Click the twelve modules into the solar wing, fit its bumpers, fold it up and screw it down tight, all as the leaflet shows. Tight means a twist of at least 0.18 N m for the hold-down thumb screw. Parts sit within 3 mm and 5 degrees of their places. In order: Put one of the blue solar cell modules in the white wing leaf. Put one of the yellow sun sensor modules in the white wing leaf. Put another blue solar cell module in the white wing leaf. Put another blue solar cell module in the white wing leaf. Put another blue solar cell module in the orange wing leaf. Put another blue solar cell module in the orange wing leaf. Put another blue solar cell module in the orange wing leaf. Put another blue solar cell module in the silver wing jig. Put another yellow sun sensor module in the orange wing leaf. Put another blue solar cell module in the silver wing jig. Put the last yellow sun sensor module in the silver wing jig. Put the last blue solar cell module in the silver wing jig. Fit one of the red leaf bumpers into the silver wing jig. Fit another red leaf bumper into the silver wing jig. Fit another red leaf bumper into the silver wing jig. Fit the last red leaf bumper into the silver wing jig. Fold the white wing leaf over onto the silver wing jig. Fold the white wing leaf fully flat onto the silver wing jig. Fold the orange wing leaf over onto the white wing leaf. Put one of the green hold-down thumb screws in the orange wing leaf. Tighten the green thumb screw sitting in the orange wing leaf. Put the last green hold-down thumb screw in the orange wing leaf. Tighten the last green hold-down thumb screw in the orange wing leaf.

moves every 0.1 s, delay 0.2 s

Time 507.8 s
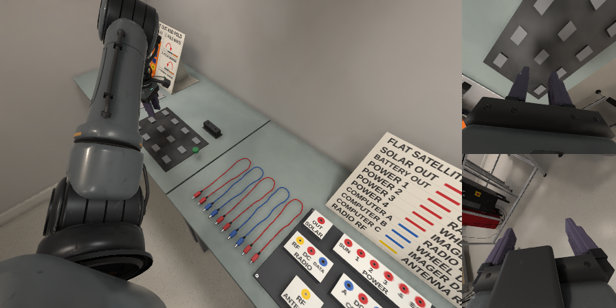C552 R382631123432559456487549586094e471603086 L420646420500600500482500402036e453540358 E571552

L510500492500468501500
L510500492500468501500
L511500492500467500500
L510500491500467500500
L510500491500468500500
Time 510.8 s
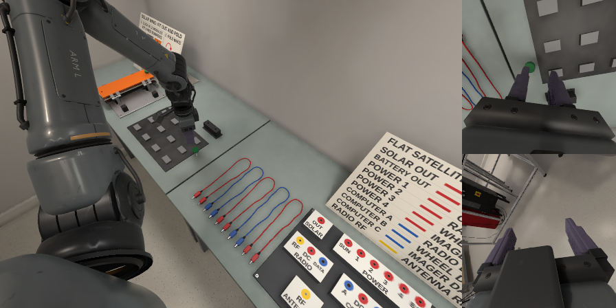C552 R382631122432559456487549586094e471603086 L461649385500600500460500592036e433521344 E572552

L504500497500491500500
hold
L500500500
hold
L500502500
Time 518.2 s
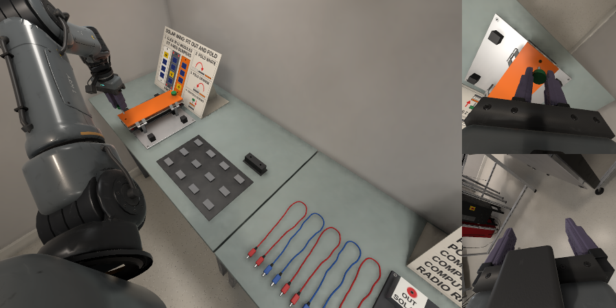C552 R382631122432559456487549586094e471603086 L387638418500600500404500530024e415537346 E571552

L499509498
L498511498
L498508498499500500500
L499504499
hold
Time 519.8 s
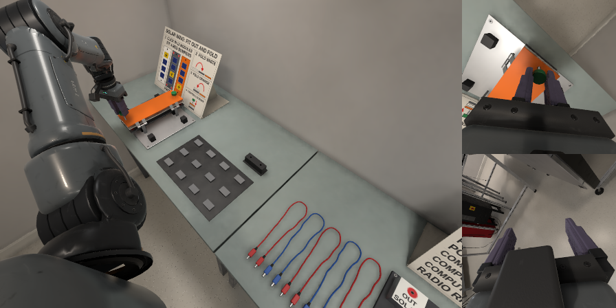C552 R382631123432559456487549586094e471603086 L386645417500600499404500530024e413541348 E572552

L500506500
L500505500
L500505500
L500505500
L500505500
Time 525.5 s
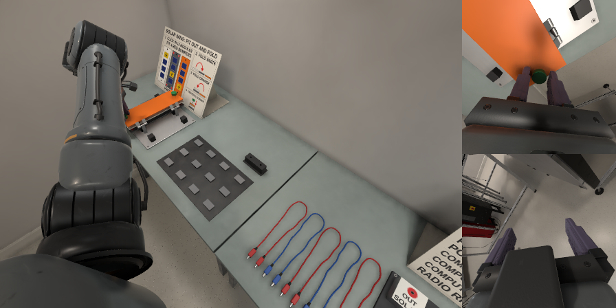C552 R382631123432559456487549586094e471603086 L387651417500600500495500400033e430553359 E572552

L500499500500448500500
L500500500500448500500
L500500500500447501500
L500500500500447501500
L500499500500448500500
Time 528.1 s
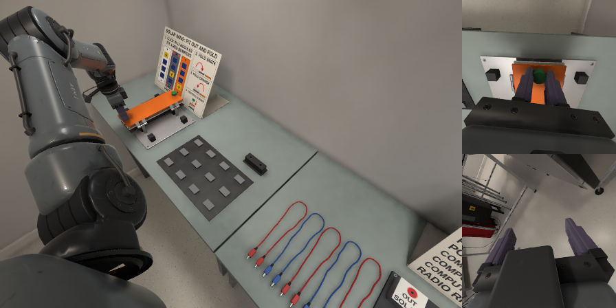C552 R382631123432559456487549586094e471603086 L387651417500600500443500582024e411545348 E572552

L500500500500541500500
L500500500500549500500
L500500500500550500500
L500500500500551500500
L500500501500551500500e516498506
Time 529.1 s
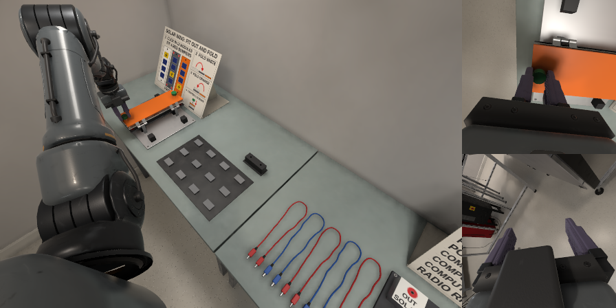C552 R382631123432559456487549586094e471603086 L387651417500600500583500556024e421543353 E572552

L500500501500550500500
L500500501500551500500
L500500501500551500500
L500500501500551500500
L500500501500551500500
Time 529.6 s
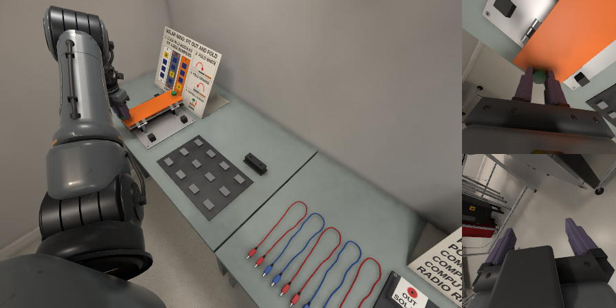C552 R382631122432559456487549586094e471603086 L387651417500600500593500463024e426546356 E572552

L500500501500550500500
L500500501500550500500
L500500501500551500500
L500500501499551500500
L500500501499551500500
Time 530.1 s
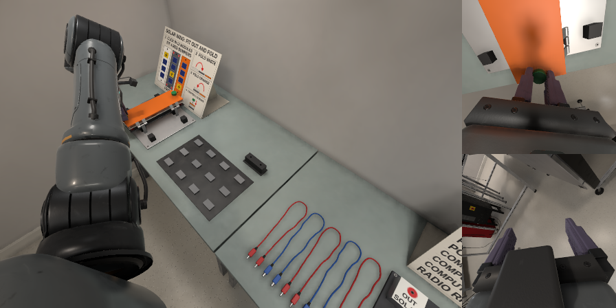C552 R382631122432559456487549586094e471603086 L387651417500600500522501403024e430551359 E572552

L500500500500551500500
L500500500500551500500
L500500500499551500500
L500500500500551500500
L500500500500551501500
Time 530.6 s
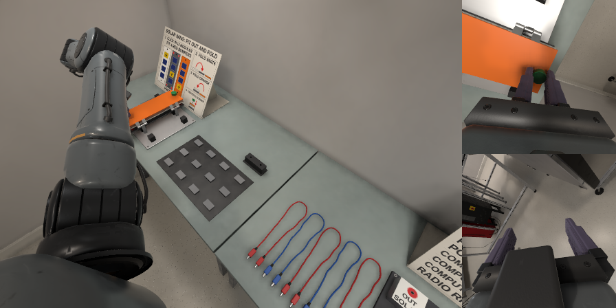C552 R382631123432559456487549586094e471603086 L387651417500600500432500427024e432558360 E572552

L500500500500551501500
L499500500500547500510
L499500500500529500509
L499500500500510501500
hold
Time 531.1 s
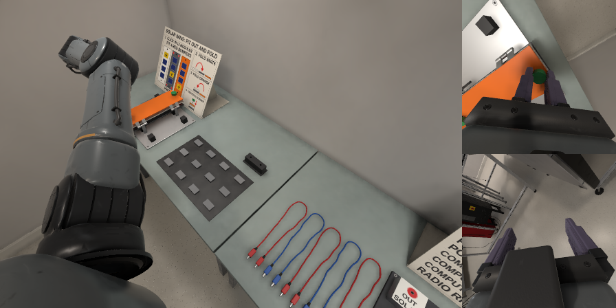C552 R382631123432559456487549586094e471603086 L387651417501600500400501508024e432563361 E572552

hold
L500500500
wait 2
L500500500500477500500
L500500500500454500500
L500500500500446500500
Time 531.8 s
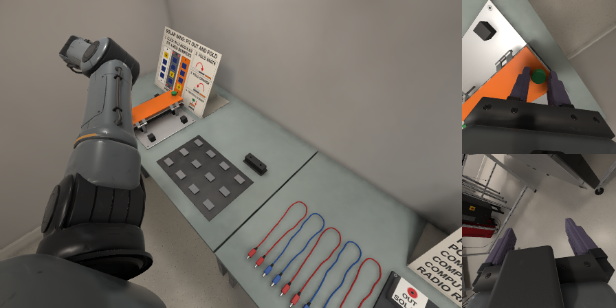C552 R382631123432559456487549586094e471603086 L387651417500600500401500512033e432563361 E572552

L500500500500446500500
L500500500500446500500
L500500500500446500500
L500500500500446500500
L500499501501446500500
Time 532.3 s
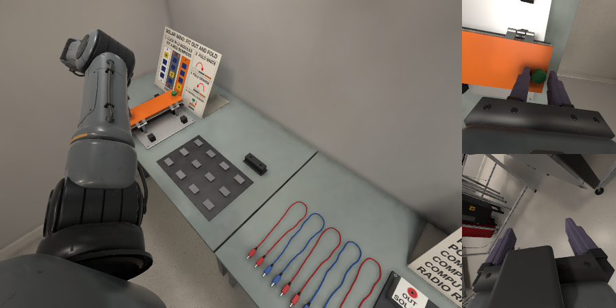C552 R382631123432559456487549586094e471603086 L387651417500600500433500425033e432558360 E572552

L500500500500447500500
L500500500500446500500
L500500500500446500500
L500499500500447500500
L500500500500446501500
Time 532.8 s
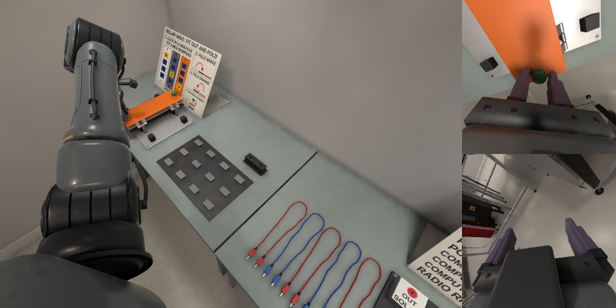C552 R382631123432559456487549586094e471603086 L387651417500600500530500404033e429552358 E571552

L500500500500446501500
L500500500501447500500
L500500500501447500500
L500500500500446500500
L500500500500446500500e493496496
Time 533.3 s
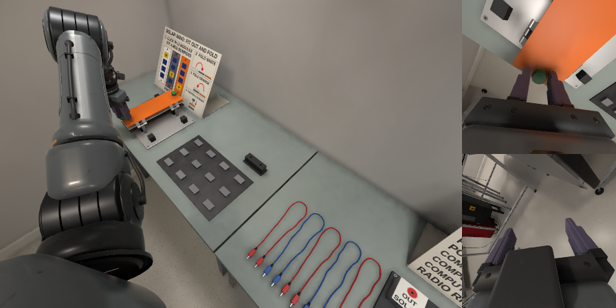C552 R382631123432559456487549586094e471603086 L387651417500600500597500476033e425546355 E571552

L500500501500446500500
L500500501500446501500
L501500500500446500500
L500499500500447500500
L500500500500447500500
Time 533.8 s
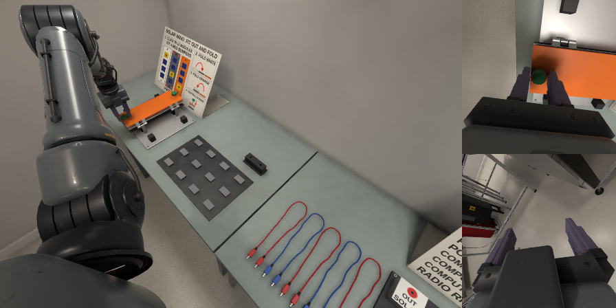C552 R382631122432559456487549586094e471603086 L387651418500600500570500571033e421543352 E571552

L500500500500447500500
L500500500500446500500
L500500500500446500500
L500500500500446500500
L500500500499450500500
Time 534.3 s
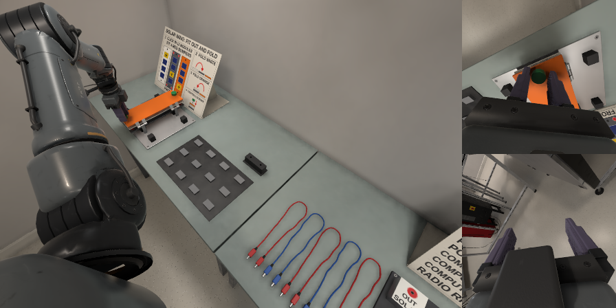C552 R382631122432559456487549586094e471603086 L387651417500600501476499597033e414543349 E572552

L500500500499470500500
L500500500500490500500
L500500500
L500500500500500500483
hold
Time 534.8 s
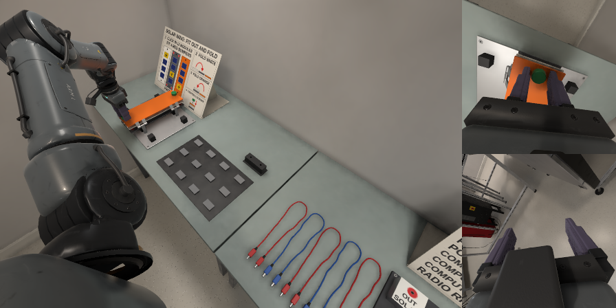C552 R382631123432559456487549586094e471603086 L387651417500600500420500559033e410546348 E572552

hold
hold
hold
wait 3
L500500500500504500500
L500500500500523500500
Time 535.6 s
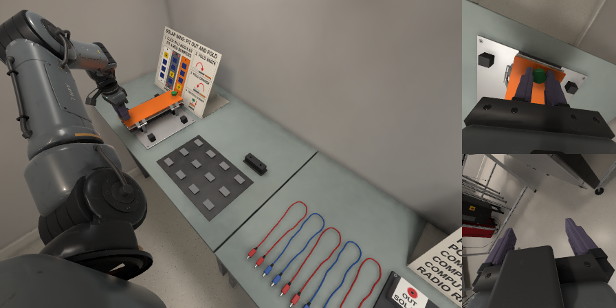C552 R382631123432559456487549586094e471603086 L387651417500600500420500559024e410546348 E572552

L500500500500544500500
L500500500500553500500
L499500500500554500500
L499500500500553500500
L499500500500554501500e515497507
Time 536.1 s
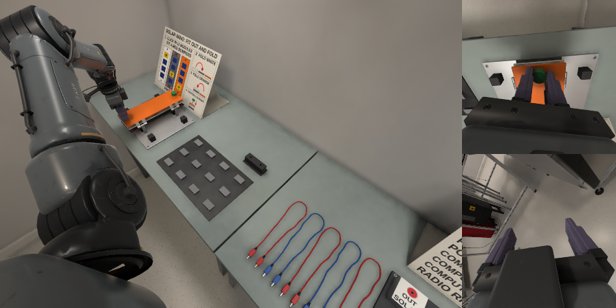C552 R382631123432559456487549586094e471603086 L387651417500600500463500593024e413544349 E572552

L499500501500554501500
L499500501500554500500
L499500501500554500500
L499500501500554500500
L499500501500553500500
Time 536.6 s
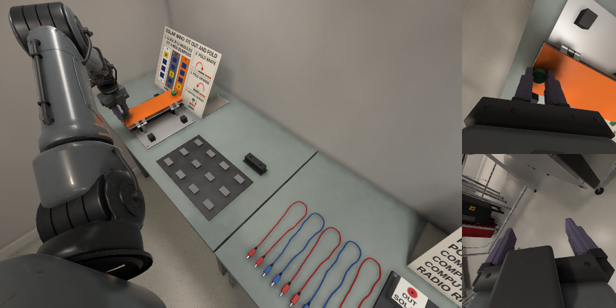C552 R382631123432559456487549586094e471603086 L387651417500600500552500586024e419543352 E571552

L499500501501554500500
L500500501501554500500
L500500501500554500500
L500500501500554500500
L500500501500554500500
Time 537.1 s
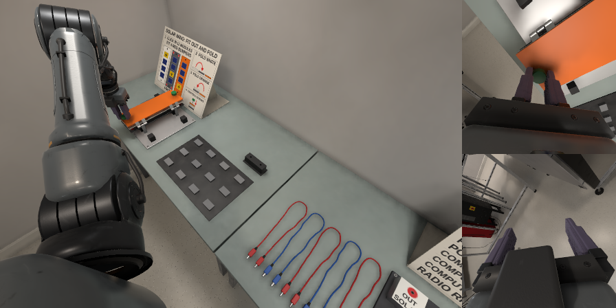C552 R382631122432559456487549586094e471603086 L387651417500600500600500500024e425545355 E572552

L500500501500554500500
L500500501500554500500
L500500501500554500500
L500500501500553500500
L500500501500553500500
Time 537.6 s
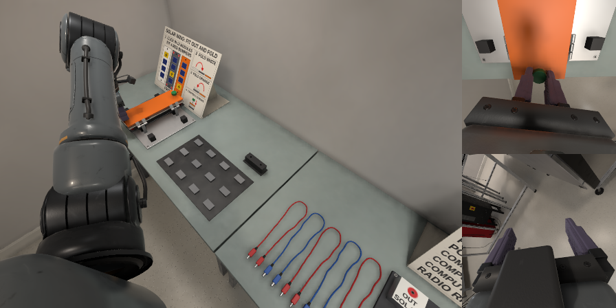C552 R382631122432559456487549586094e471603086 L387651417500600500542500409024e429550358 E572552

L500500501500554500500
L500500500500554500500
L500500500500554500500
L500500500500554500500
L500500500500554500500
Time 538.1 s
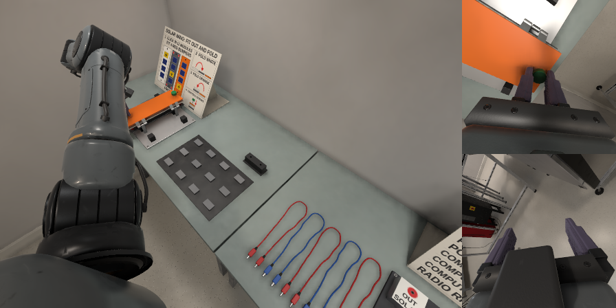C552 R382631122432559456487549586094e471603086 L387651417500600500453500411024e431557360 E572552

L500500500500554500500
L500500500500550500510
L500500500500531500509
L499500500500511500500
hold
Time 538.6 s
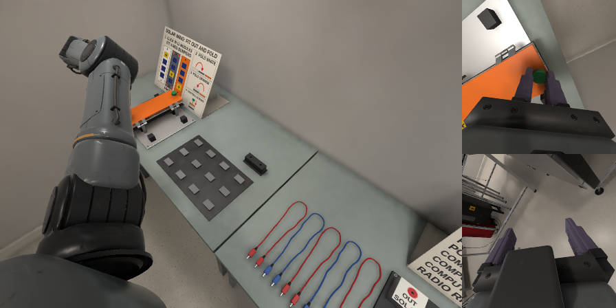C552 R382631123432559456487549586094e471603086 L387651418500600500400500502024e432563361 E572552

hold
hold
hold
hold
L501500500500477500500
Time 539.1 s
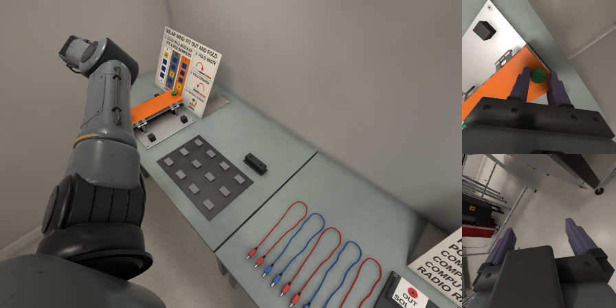C552 R382631123432559456487549586094e471603086 L386651418500600500401500512033e432563361 E572552

L500500500500454500500
L500500500500446500500
L500500500500446500500
L500500500500446500500
L500500500500446500500
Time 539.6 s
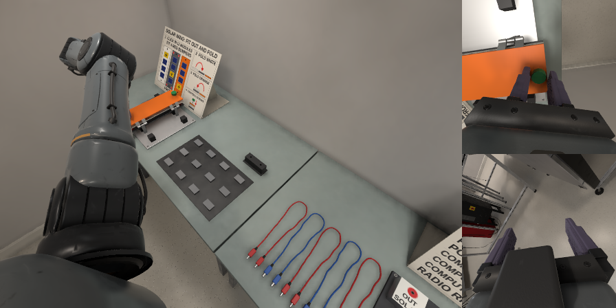C552 R382631123432559456487549586094e471603086 L387651417500600500414500449033e432560361 E572552

L500500500500446500500e499491498
L500499500500446500500
L500500500500446500500
L500500500500447500500
L500500500500447500500
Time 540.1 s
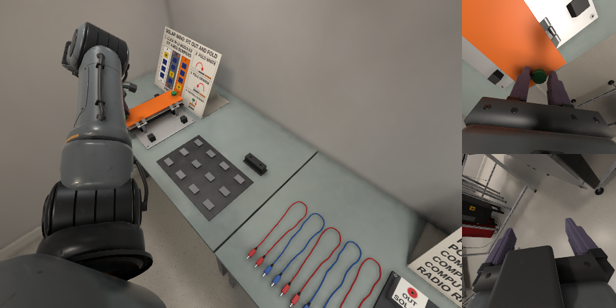C552 R382631122432559456487549586094e471603086 L387651417500600500499500400033e431555360 E571552

L500500500500446500500
L500499500500446501500
L500500500500446501500
L500500500500446500500
L500500500501447500500
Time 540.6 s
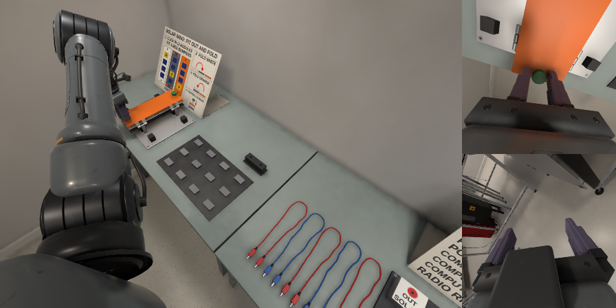C552 R382631123432559456487549586094e471603086 L387651417500600500585500448033e428548357 E572552

L500500500500447500500
L500500501500446500500
L500500500500446501500
L500499500500446501500
L500500500500446500500
